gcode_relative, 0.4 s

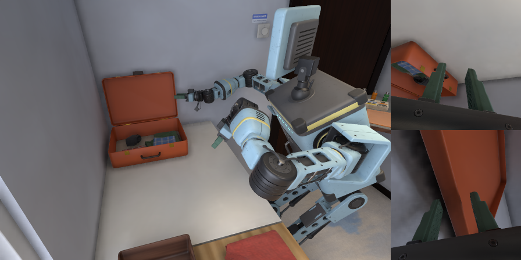R 647 -541 248, 95 -31 -6, 31 94 14, 42. L 467 34 249, 47 -24 -85, 47 88 0, 30. Base. Camera 576 816 773, -2 -86 -50, -100 5 -3

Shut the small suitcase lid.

T1 G91 G1 X5.9 Y-1.3 Z-0.6
